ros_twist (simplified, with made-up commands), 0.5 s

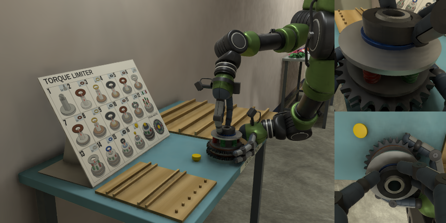R 321 238 95, 0 0 -100, 10 -100 0, 29, tips 0 -21 143, 12 17 144, -12 32 147. L 311 233 29, 54 80 -26, 83 -56 0, 100, tips 0 55 146, 12 -63 146, -12 -61 147. Base. Camera 45 1079 392, 46 -85 -28, -88 -47 0

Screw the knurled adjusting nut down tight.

right_twist: {linear: {x: -0.002, y: -0.001, z: 0.001}, angular: {x: 0.01, y: -0.01, z: -0.01}}
right_gripper: {position: 0.017}
right_thumb: {thumb_x: 0.000, thumb_y: -0.022, thumb_z: 0.009}
right_index: {index_x: 0.000, index_y: 0.013, index_z: 0.004}
right_middle: {middle_x: 0.000, middle_y: 0.026, middle_z: 0.007}
left_twist: {linear: {x: 0.000, y: 0.000, z: 0.000}, angular: {x: 0.00, y: 0.00, z: 0.00}}
left_gripper: {position: 0.085}
left_thumb: {thumb_x: 0.000, thumb_y: 0.002, thumb_z: 0.000}
left_index: {index_x: 0.000, index_y: 0.004, index_z: 0.000}
left_middle: {middle_x: 0.000, middle_y: 0.002, middle_z: -0.002}
cmd_vel: {linear: {x: 0.000, y: 0.000}, angular: {z: 0.000}}
